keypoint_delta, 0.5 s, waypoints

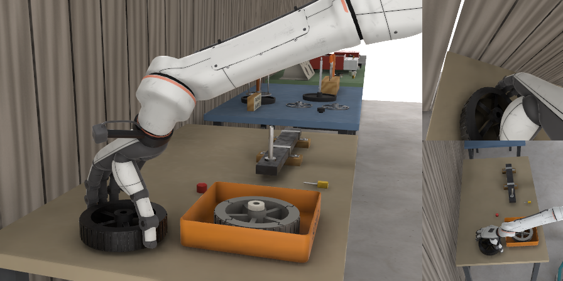R -161 359 833, 0 100 0, -63 0 77, 136, tips 22 -30 166, 30 163 168, 6 163 170, -18 163 164, -40 159 138. Camera 382, 0 24 97, 100 0 0

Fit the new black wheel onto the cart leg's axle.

R499502501t500506504i500491506m500491506r500491506l500490507
